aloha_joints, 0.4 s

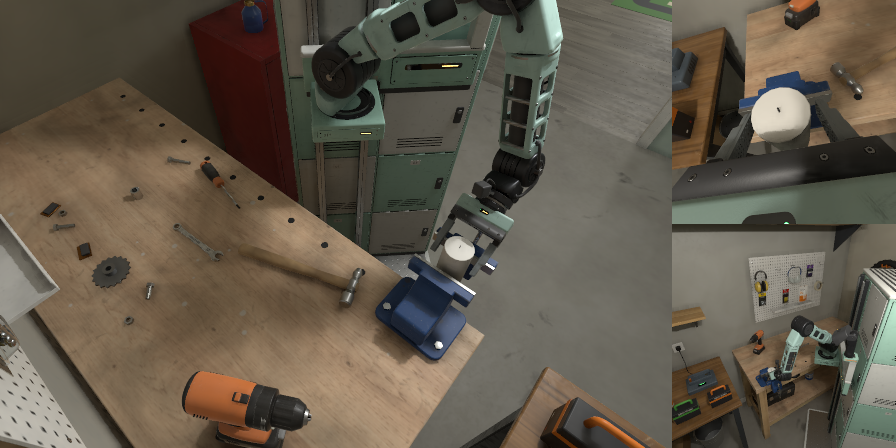R joints -53 45 -3 120 -74 56 -19, 620 72 143, 58 -58 -57, -70 -71 0, 80. Torso joints 804. Camera 1038 -190 826, -61 3 -79, 6 100 -1
[-0.918, 0.780, -0.055, 2.100, -1.289, 0.974, -0.327, 0.73, 0.804]

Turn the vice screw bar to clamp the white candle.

[-0.990, 0.735, -0.007, 2.104, -1.191, 1.061, -0.344, 0.73, 0.804]
